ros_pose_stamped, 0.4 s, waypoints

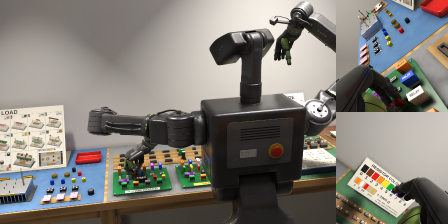R 423 -286 469, 0 1 -100, 100 0 0, 96, tips 15 -12 123, 21 106 124, 4 106 125, -13 107 122, -28 104 102. L 400 364 34, -2 6 -100, 2 -100 -6, 3, tips 14 -38 124, 24 -56 125, 4 -56 124, -10 -43 56, -22 -42 51. Base. Camera -997 371 753, 94 -11 -31, -13 -99 -5
right_pose: {position: {x: 0.4230, y: -0.2859, z: 0.4690}, orientation: {x: -0.707, y: -0.708, z: -0.001, w: 0.002}}
right_gripper: {position: 0.0960}
right_thumb: {thumb_x: 0.0150, thumb_y: -0.0120, thumb_z: 0.1231}
right_index: {index_x: 0.0211, index_y: 0.1056, index_z: 0.1242}
right_middle: {middle_x: 0.0040, middle_y: 0.1063, middle_z: 0.1253}
right_ring: {ring_x: -0.0125, ring_y: 0.1067, ring_z: 0.1216}
right_little: {little_x: -0.0281, little_y: 0.1044, little_z: 0.1022}
left_pose: {position: {x: 0.4004, y: 0.3641, z: 0.0338}, orientation: {x: -0.999, y: -0.013, z: 0.012, w: 0.031}}
left_gripper: {position: 0.0025}
left_thumb: {thumb_x: 0.0139, thumb_y: -0.0384, thumb_z: 0.1242}
left_index: {index_x: 0.0244, index_y: -0.0557, index_z: 0.1252}
left_middle: {middle_x: 0.0042, middle_y: -0.0562, middle_z: 0.1241}
left_ring: {ring_x: -0.0099, ring_y: -0.0429, ring_z: 0.0561}
left_little: {little_x: -0.0218, little_y: -0.0418, little_z: 0.0508}
base: {forward: 0.0000, left: 0.0000, turn_left: 0.000}

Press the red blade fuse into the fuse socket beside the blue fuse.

right_pose: {position: {x: 0.4245, y: -0.2834, z: 0.4691}, orientation: {x: -0.706, y: -0.708, z: -0.001, w: 0.002}}
right_thumb: {thumb_x: 0.0149, thumb_y: -0.0120, thumb_z: 0.1231}
left_pose: {position: {x: 0.3997, y: 0.3653, z: 0.0373}, orientation: {x: -0.999, y: -0.013, z: 0.012, w: 0.031}}
left_gripper: {position: 0.0095}
left_thumb: {thumb_x: 0.0138, thumb_y: -0.0341, thumb_z: 0.1242}
left_index: {index_x: 0.0244, index_y: -0.0602, index_z: 0.1253}
left_middle: {middle_x: 0.0040, middle_y: -0.0601, middle_z: 0.1243}
left_ring: {ring_x: -0.0101, ring_y: -0.0428, ring_z: 0.0560}
left_little: {little_x: -0.0214, little_y: -0.0418, little_z: 0.0507}
base: {forward: -0.0001, left: -0.0001, turn_left: 0.000}
